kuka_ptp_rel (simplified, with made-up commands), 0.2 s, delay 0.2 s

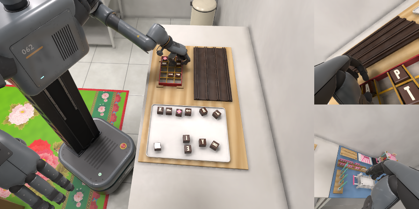R joints 28 76 17 119 -102 102 -148, 461 -258 456, 1 -1 -100, 100 0 1, 96, tips 17 -13 122, 29 106 123, 6 107 125, -18 107 121. L joints -44 36 7 126 4 -54 55, 334 500 37, 2 1 -100, -77 -64 -2, 14, tips 17 -24 108, 26 -66 110, 6 -44 68, -13 -41 60. Torso joints 711. Camera 731 -229 890, -34 44 -83, 82 57 -3

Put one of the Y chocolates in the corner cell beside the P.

R: PTP_REL {A1 0.24, A2 0.04, A3 -0.33, A4 -0.11, A5 -0.04, A6 -0.07, A7 0.03}
L: PTP_REL {A1 3.20, A2 3.18, A3 -0.84, A4 0.64, A5 3.24, A6 -2.25, A7 -1.86}
L: GRIP(22.0)
L: SET_middle({middle_x 0.0, middle_y 0.2, middle_z 1.8})
L: SET_ring({ring_x 0.2, ring_y 0.0, ring_z 1.8})
